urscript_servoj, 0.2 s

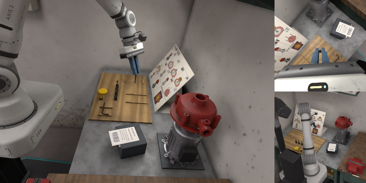R joints -41 21 111 -33 49 102, 495 253 264, 32 -26 -91, -63 -77 0, 9. Torso joints 476. Base. Camera 507 -429 637, 1 82 -58, 99 7 11
servoj([-0.7083, 0.3666, 1.9335, -0.5726, 0.8524, 1.7789])
rq_move(235)
set_torso([0.476])
set_base([0.000, 0.000, 0.0000])

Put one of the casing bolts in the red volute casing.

servoj([-0.6196, 0.3445, 1.8733, -0.5503, 0.8866, 1.6507])
rq_move(254)
